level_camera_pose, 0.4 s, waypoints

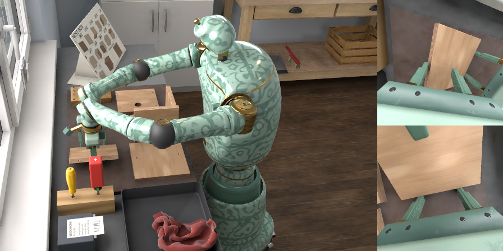R -318 1182 1435, 7 93 -37, -98 -1 -20, 80. L -292 1114 1312, -3 99 12, -21 -12 97, 57. Base. Camera 1215, 3 59 80, 100 -6 0
R421795609507593463402499480080 L427779578497599512479488597057 B500500500

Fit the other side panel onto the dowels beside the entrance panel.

R421795608507592462402499479080 L426770586500600501480499598056
